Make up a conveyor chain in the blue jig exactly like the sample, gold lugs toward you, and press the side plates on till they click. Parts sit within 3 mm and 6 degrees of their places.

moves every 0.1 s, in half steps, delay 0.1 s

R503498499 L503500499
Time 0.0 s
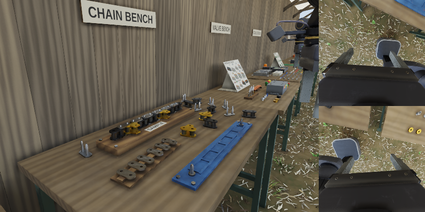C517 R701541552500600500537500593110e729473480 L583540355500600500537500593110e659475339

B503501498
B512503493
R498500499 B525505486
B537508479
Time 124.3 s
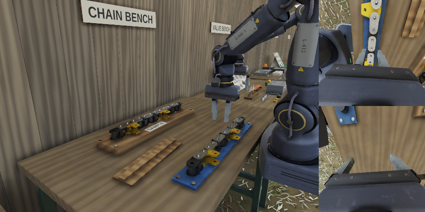C517 R606567533500600500420500560110e672476508 L557574429500600500420500560034e587473369

L503478499500500500540
L500494500500500500540
L501500498500500500540
L501500498500500500536
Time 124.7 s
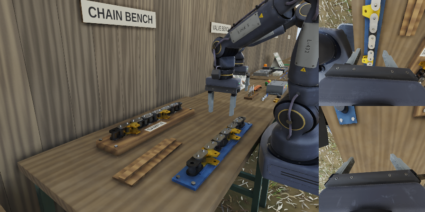C517 R606567533500600500420500560110e672476508 L557567429500600500420499560074e589474367

hold
hold
hold
hold
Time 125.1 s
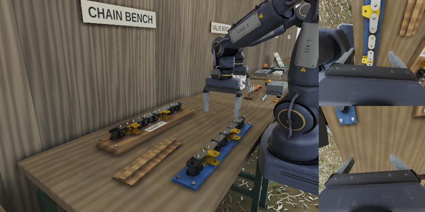C517 R606567533500600500420500560110e672476508 L557567429500600500420500560110e589474367

hold
hold
hold
hold
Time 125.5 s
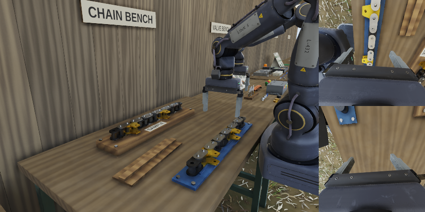C517 R606567533500600500420500560110e672476508 L557567429500600500420500560110e589474367

hold
hold
hold
hold
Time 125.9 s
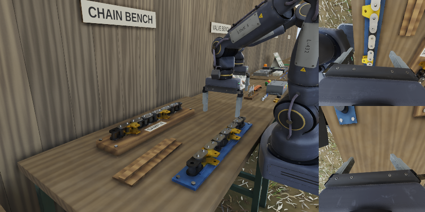C517 R606568533500600500420500560110e672476508 L557567429500600500420500560110e589474367

done
